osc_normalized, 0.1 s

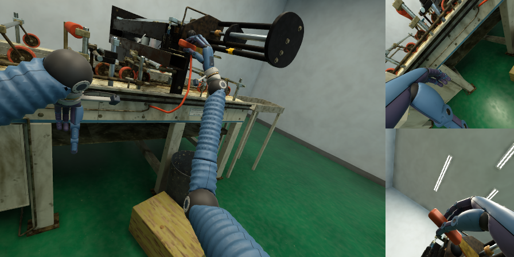R 997 -557 1125, 94 30 15, -16 2 99, 24, tips 20 27 146, 25 67 143, 7 66 143, -11 64 138. L 818 -109 785, 0 0 -100, -100 0 0, 116, tips 15 27 139, 23 -111 142, 6 -111 142, -11 -112 137. Head -39 2. Camera 263 -58 1092, 69 -63 -36, -57 -78 26

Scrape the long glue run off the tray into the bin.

[0.001, -0.015, -0.003, 0.000, 0.000, 0.000, 0.84, 0.000, 0.000, 0.000, 0.000, 0.000, 0.000, 0.000, 0.000, 0.000, 0.000, 0.000, 0.000, -0.001, 0.000, -0.004, 0.000, 0.000, 0.000, -1.00, 0.000, 0.000, 0.000, 0.000, 0.000, 0.000, 0.000, 0.000, 0.000, 0.000, 0.000, 0.000, 0.000, 0.000]
